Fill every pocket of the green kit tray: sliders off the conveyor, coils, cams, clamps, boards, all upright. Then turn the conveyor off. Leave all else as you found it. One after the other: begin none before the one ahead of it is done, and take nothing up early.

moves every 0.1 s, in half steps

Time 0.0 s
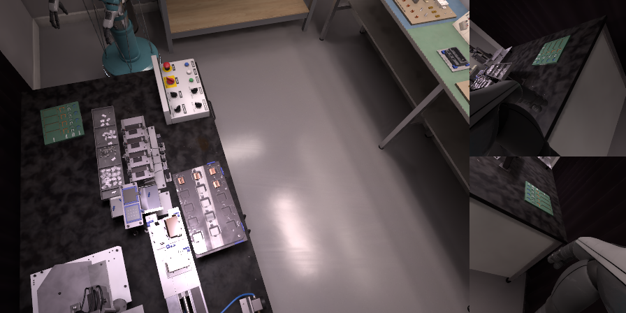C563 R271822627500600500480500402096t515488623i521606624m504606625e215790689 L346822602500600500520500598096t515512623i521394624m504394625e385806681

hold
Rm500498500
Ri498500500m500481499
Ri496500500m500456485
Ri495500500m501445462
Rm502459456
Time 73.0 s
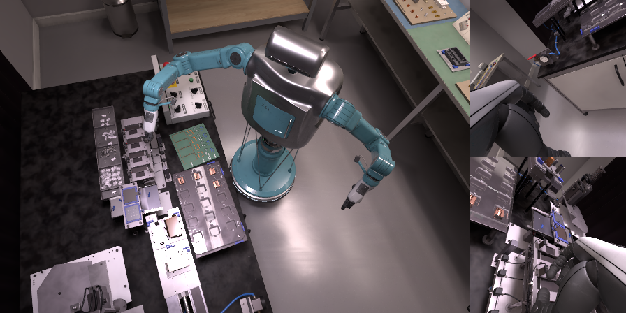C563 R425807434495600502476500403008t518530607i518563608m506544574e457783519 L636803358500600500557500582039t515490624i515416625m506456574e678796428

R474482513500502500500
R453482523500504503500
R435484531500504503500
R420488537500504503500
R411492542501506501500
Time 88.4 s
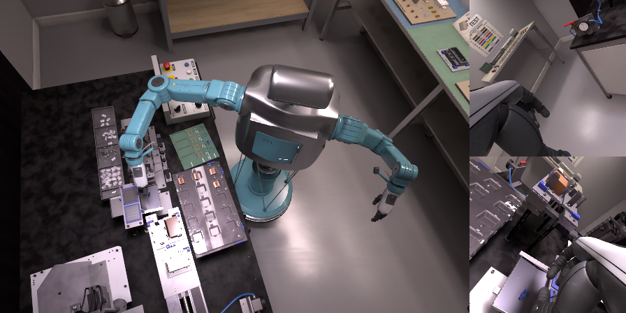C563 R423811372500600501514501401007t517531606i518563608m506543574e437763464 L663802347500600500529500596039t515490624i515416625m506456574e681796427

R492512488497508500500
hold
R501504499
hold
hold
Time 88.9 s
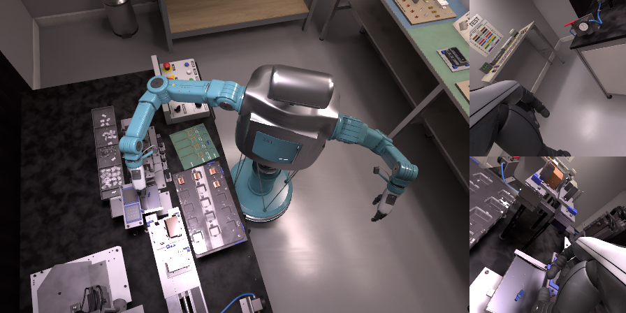C563 R422813371500600500510500401007t517531606i518563608m506543574e437764463 L663802348500600500529500596039t515490624i515416625m506456574e681796427

R501518499503504500500t500497500i500503500
R503540497506508500500
R503558497507514502500
R503564497507516502500
R503556497504510502500
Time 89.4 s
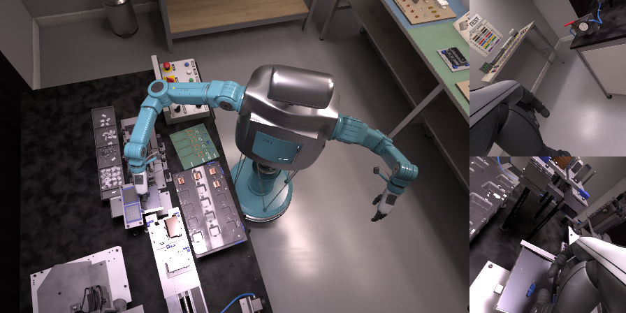C563 R423824370500600505501505400012t517528606i518566608m506543574e438768461 L663803347500600500529500596039t515490624i515416625m506456574e681796427

R501544499
R500530500
R500518500
R500510500
R500508500
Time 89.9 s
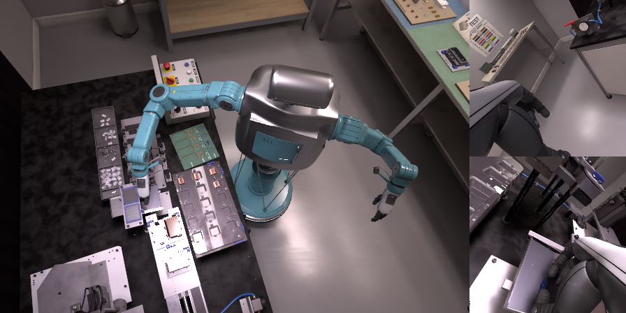C563 R423831370500600505500505400012t517528606i518566608m506543574e439773460 L663802348500600500529500596039t515490624i515416625m506456574e681796427

hold
hold
Rt500503500i500497500
Rt500505500i500495500
hold
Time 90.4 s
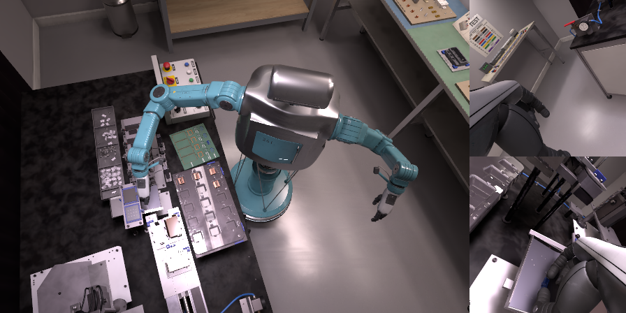C563 R423832370500600505500505400009t517530606i518564608m506543574e439773460 L663802348500600500529500596039t515490624i515416625m506456574e681796427

Ri500495500
Rt500499499i500498499
Rt501502498i501496498m500500498
Rt501504497i501495497m500500497
Rm500500497
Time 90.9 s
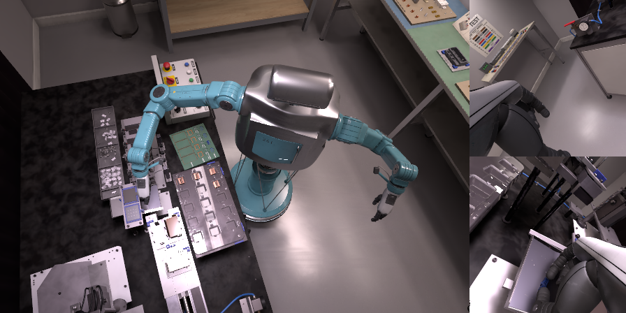C563 R423832370499600505500506400008t518530606i518562608m506544572e439773460 L663803348500600500529500596039t515490624i515416625m506456574e681796427

Rt500506497i501494497m500500497
Rt500506498i501493497m500500497
Rm500500497
Rm500500497
hold
Rm500500497
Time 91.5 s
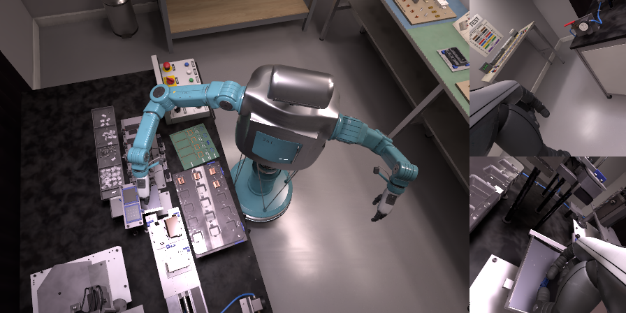C563 R423832370500600505500505400008t518531607i518562608m507544567e439773460 L663803348500600500529500596039t515490624i515416625m506456574e681796427

hold
hold
R500496500m500501498
R500492500
R500484500
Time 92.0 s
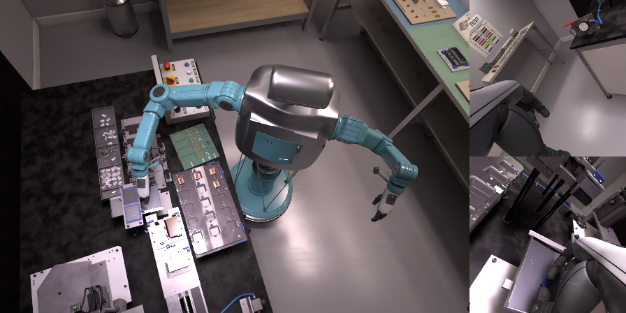C563 R423831370499600505500505400008t518530607i518562608m507544564e439773460 L663802348500600500529500596039t515490624i515416625m506456574e681796427

R500478500
R500470500
R501462501
R512460507500492500500
R526462516500482500500
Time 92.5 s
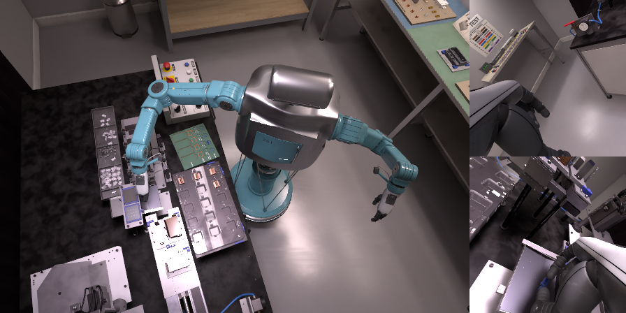C563 R424823371499600505502505400008t518530607i518562608m507545563e437767462 L663802347500600500529500596039t515490624i515416625m506456574e681796427

R544472527501474499500e499472523
R557482534501470499500e510508531
R568492543500466497500
R573498552500464500500
R577502559500464500500
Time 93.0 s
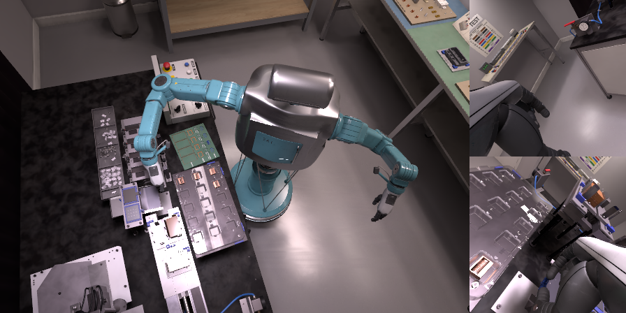C563 R440818381498600505530505405008t518530607i518562608m507545563e441770471 L663803348500600500529500596039t515490624i515416625m506456574e681796427

R577506565501464499500
R577510570501466499500
R575512575501468499500
R571516579501472499500
R565518581501476499500
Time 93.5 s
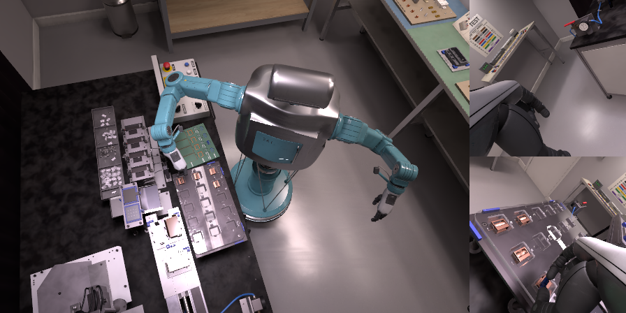C563 R459821400496600504557505418008t518530607i518562608m507545563e453781486 L663803348500600500529500596039t515490624i515416625m506456574e681796427

R561522585501480499500
R555524588501484499500
R548526592501490499500
R539528595501494499500e611510569
R534530597e636526554
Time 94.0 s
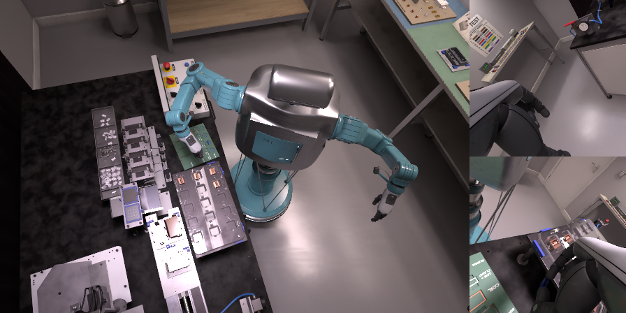C563 R473827424496600503566505425008t518530607i518562608m507545563e477785505 L663803348500600500529500596039t515490624i515416625m506456574e681796427

R530534596501502499500e650534534
R525538597501506499500e645514526
R521542595501508499500e625484525
R515546595501512499500e606470519
R511550591503516500500
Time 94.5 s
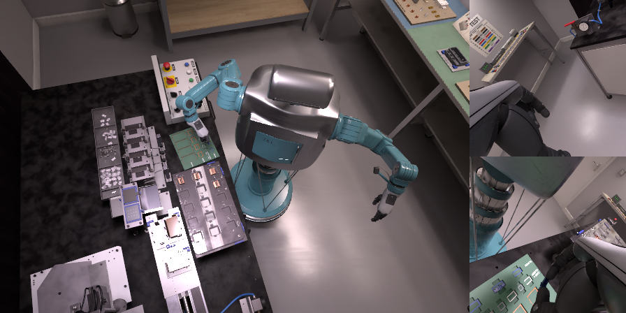C563 R479837450497600504562505422008t518530607i518562608m507545563e513785513 L663802348500600500529500596039t515490624i515416625m506456574e681796427

R509556580501516501500
R505562567500516500500
R503558544501512499500
R502548520503508500500e509506495
R500530506501504501500
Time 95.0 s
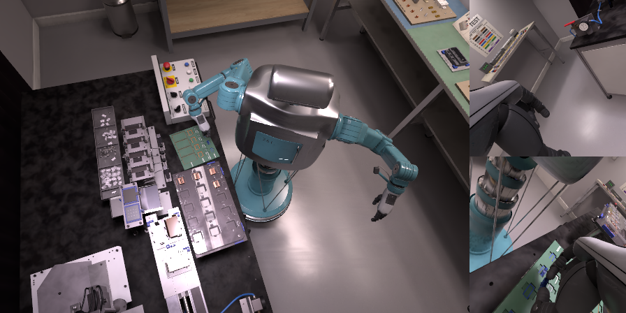C563 R480852465497600505552505415008t518530607i518562608m507545563e525783512 L663802348500600500529500596039t515490624i515416625m506456574e681796427

hold
hold
R499510499500502500500
R500520500
R501522499500502500500
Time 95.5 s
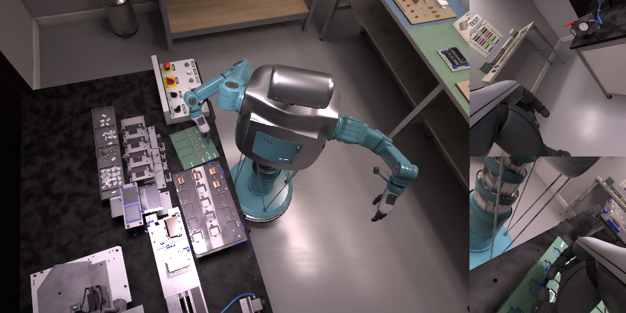C563 R480855465497600505550505414008t518530607i518562608m507545563e525785512 L663802347500600500529500596039t515490624i515416625m506456574e681796427

R501518499500502500500
R500516500
R500512500
R499510499
R499508499
